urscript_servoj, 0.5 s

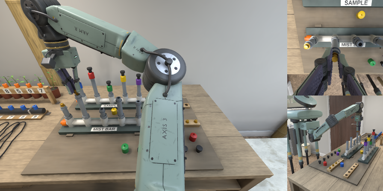R joints 15 121 -73 81 -60 109 -106, 639 270 244, 0 0 -100, 2 -100 0, 10. Torso joints 602. Base. Head 0 35. Camera 244 0 488, 82 0 -58, 0 -100 0
servoj([0.2660, 2.1203, -1.2817, 1.4142, -1.0416, 1.8994, -1.8459])
rq_move(233)
set_torso([0.602])
set_base([0.000, 0.000, 0.0000])
set_head([0.0025, 0.6180])

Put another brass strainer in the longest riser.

servoj([0.2746, 2.1072, -1.2861, 1.4407, -1.0478, 1.8822, -1.8370])
rq_move(237)
set_head([0.0045, 0.6162])
